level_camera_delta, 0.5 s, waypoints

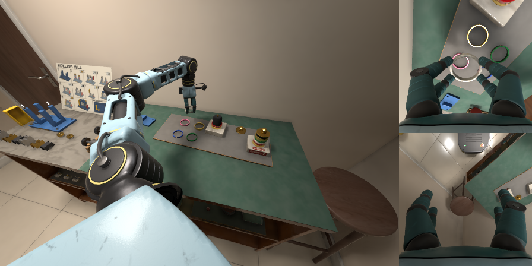R 345 65 27, 0 100 0, -59 0 80, 112, tips 19 -66 131, 19 66 131, -19 66 131, -19 -66 131. L -53 409 625, 0 100 1, 17 0 -99, 43, tips 19 30 130, 19 -29 131, -19 -29 130, -19 30 131. Base. Head 54 44. Camera 536, 0 69 72, 100 0 0

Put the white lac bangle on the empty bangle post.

R500500500500500500500 L640476453500503500485t500490498i500517496m500516496r500483496 B500500500
